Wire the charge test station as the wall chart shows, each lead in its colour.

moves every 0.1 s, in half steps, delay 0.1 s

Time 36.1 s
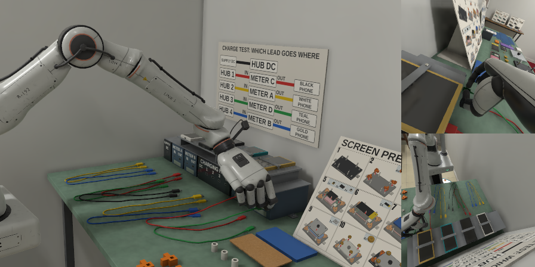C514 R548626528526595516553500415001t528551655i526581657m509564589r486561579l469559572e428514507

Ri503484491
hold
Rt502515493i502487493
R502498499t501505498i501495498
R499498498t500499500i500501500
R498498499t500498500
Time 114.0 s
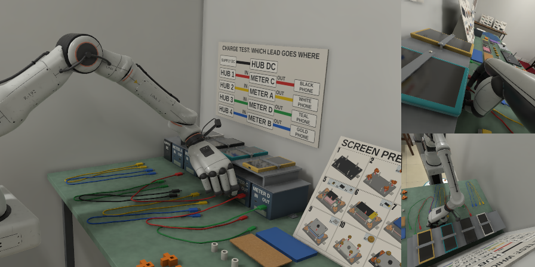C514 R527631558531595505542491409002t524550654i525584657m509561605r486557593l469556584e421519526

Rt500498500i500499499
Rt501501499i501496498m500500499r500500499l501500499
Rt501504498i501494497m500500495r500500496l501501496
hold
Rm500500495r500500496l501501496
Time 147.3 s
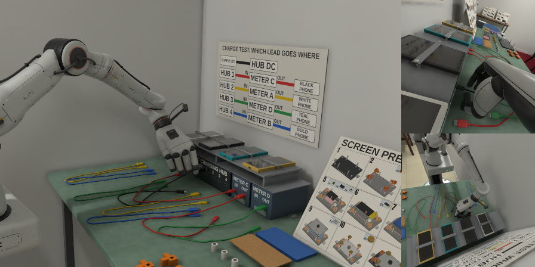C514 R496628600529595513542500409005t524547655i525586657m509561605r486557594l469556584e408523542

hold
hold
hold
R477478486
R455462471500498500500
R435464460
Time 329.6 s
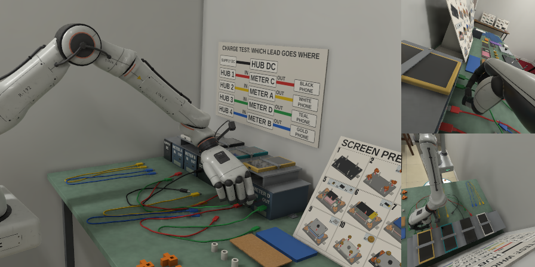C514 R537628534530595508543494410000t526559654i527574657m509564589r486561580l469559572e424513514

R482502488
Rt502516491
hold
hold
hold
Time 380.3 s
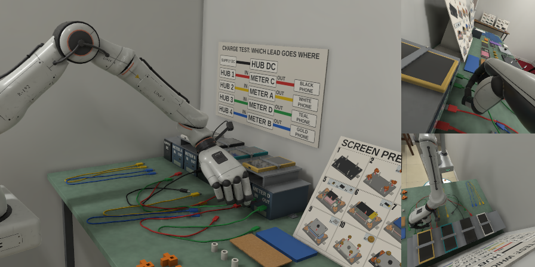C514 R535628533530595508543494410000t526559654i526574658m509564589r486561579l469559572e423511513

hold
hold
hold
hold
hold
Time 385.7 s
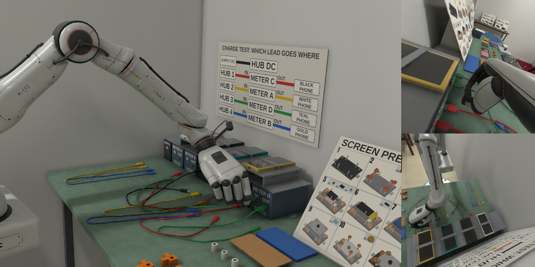C514 R535628533530595508543494410000t527559654i526574658m509564589r486561579l469559572e422511513

hold
hold
hold
hold
hold
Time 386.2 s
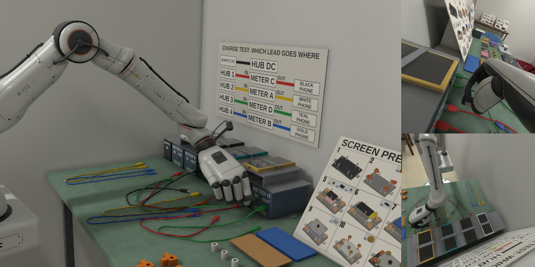C514 R535628533530595508543494410000t527559654i526574658m509564589r486561579l469559572e422511513

hold
hold
hold
hold
hold
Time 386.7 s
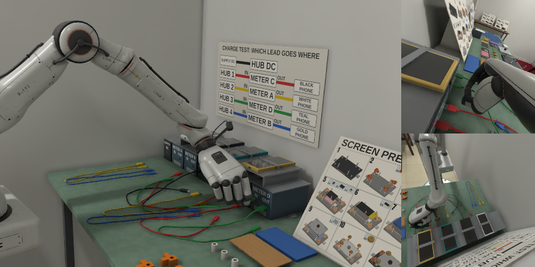C514 R535628533530595508543494410000t527559654i526574658m509564589r486561579l469559572e422511513

hold
hold
hold
hold
hold
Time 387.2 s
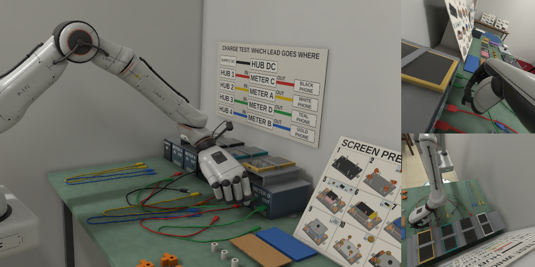C514 R535628533530595508543494410000t527559654i526574658m509564589r486561579l469559572e422511513

hold
hold
hold
hold
hold
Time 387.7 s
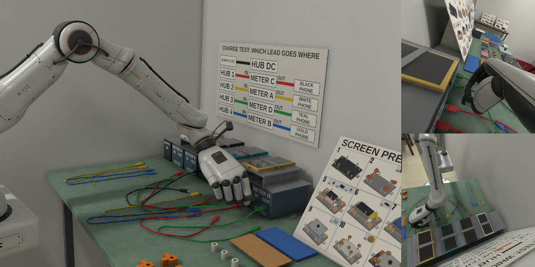C514 R535628533530595508543494410000t527559654i526574658m509564589r486561579l469559572e422511513

hold
hold
hold
hold
hold
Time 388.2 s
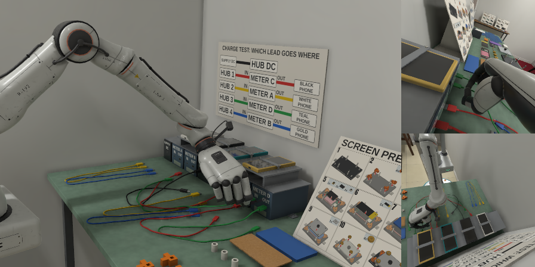C514 R535628533530595508543494410000t527559654i526574658m509564589r486561579l469559572e422511513

hold
hold
hold
hold
hold
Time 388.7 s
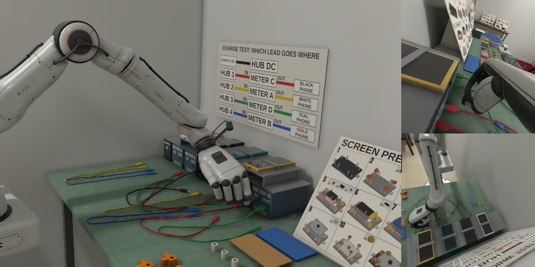C514 R535628533530595508543494410000t527559654i526574658m509564589r486561579l469559572e422511513

hold
hold
hold
hold
hold
hold
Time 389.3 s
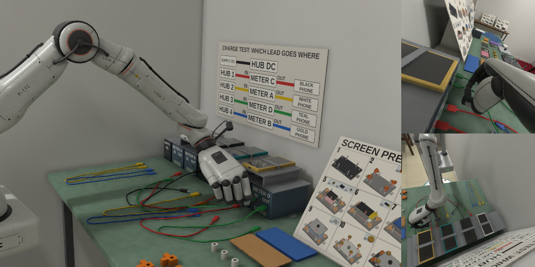C514 R535628533530595508543494410000t527559654i526574658m509564589r486561579l469559572e422511513

hold
hold
hold
hold
hold
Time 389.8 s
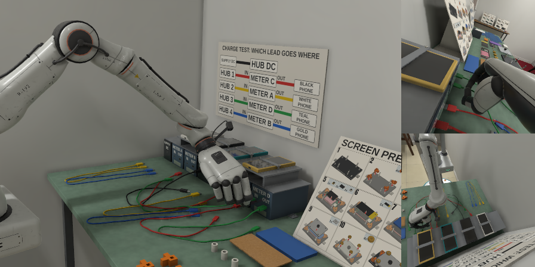C514 R535628533530595508543494410000t527559654i526574658m509564589r486561579l469559572e422511513

hold
hold
Rt501517490
R484502488
hold
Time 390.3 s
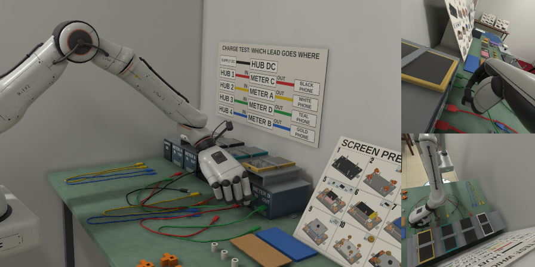C514 R535628533530595508543494410000t527559654i526574657m509564589r486561579l469559572e422511513

hold
hold
hold
hold
hold
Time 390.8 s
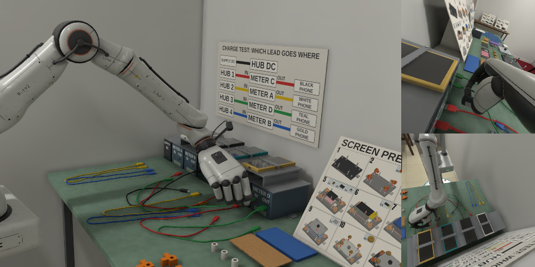C514 R535628533530595508543494410000t527559654i526574657m509564589r486561579l469559572e422511513

hold
hold
hold
hold
hold
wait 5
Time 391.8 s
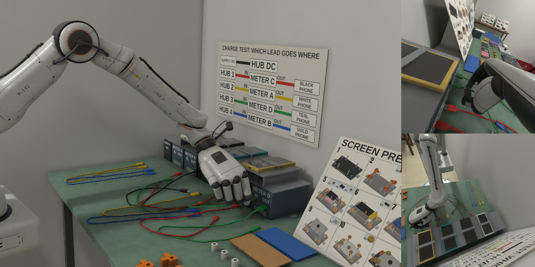C514 R535628533530595508543494410000t527559654i526574657m509564589r486561579l469559572e422511513

hold
hold
hold
hold
hold
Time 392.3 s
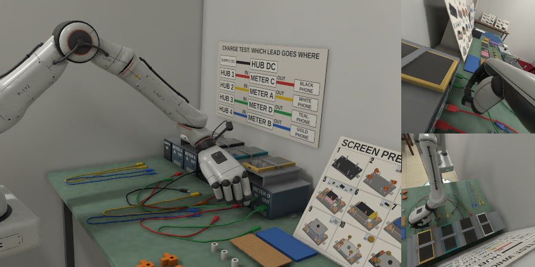C514 R535628533530595508543494410000t527559654i526574657m509564589r486561579l469559572e422511513

hold
hold
hold
hold
hold
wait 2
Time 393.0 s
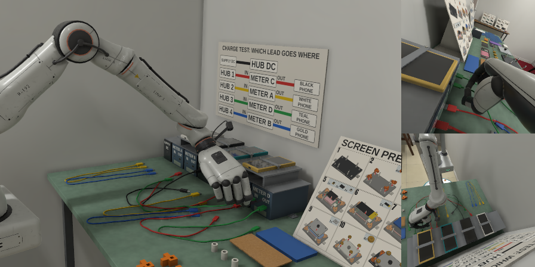C514 R535628533530595508543494410000t527559654i526574657m509564589r486561579l469559572e422511513

hold
hold
hold
hold
hold
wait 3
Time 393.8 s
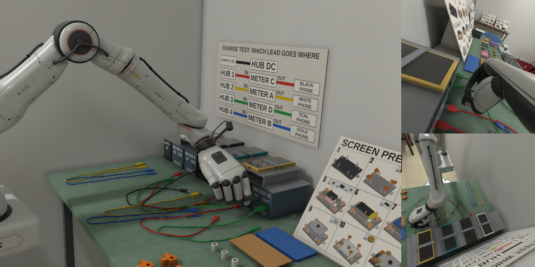C514 R535628533530595508543494410000t527559654i526574657m509564589r486561579l469559572e422511513

R488502480
R491502476
R488496480
R484492488
R481492493
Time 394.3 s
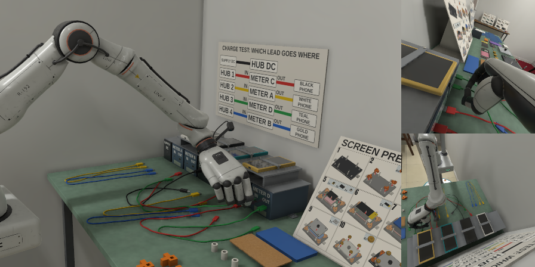C514 R535627532530595508543494410000t527558654i527573657m509564589r486561579l469559572e422511512

R480494495
R488492508
R493502512
R496510507
R497510503
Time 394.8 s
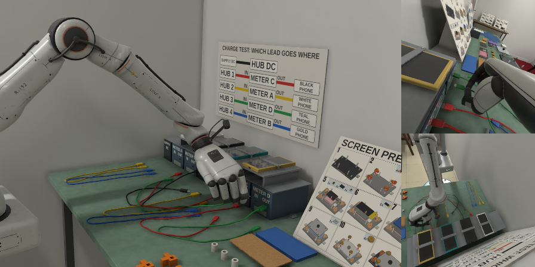C514 R532627533530595508543494410000t527559654i527574657m509564589r486561579l469559572e421510513

R498510501
R501510496
R504508491
R505504488
R505498488
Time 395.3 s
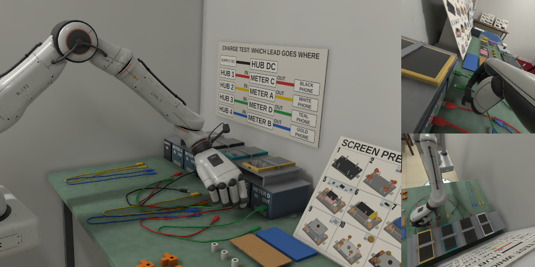C514 R532630532530595508543494410000t527559654i527574657m509564589r486561579l469559572e422511513

R505494488
R504490491
R501486496
R500484500
R497486503
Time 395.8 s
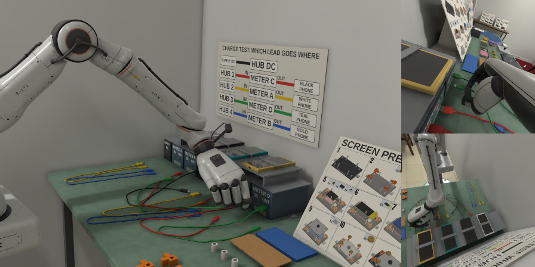C514 R534628530530595508543494410000t527559654i527574657m509564589r486561579l469559572e422510512

R493488506
R492492508
R493498510
R493502510
R493506506
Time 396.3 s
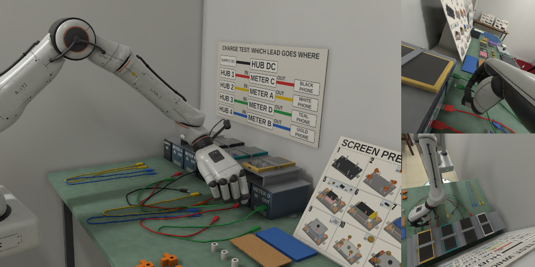C514 R533626532530595508543494410000t527559654i527574657m509564589r486561579l469559572e421510512

R495510504
R498512501
R501510496
R504506491
R505504488
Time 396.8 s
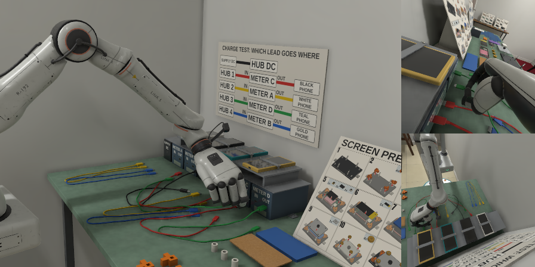C514 R532630533530595508543494410000t527559654i527574657m509564589r486561579l469559572e422511513

R505500488
R505494488
R504488491
R502486493
R499486498
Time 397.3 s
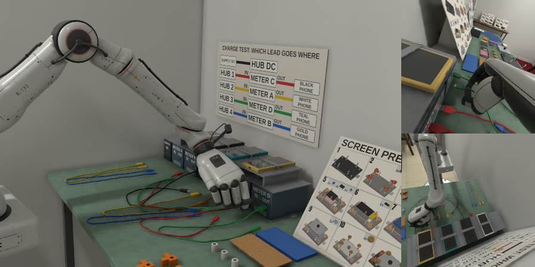C514 R534629530530595508543494410000t527559654i527574657m509564589r486561579l469559572e422511512

R497486503
R494488508
R493492510
R493496510
R492502508
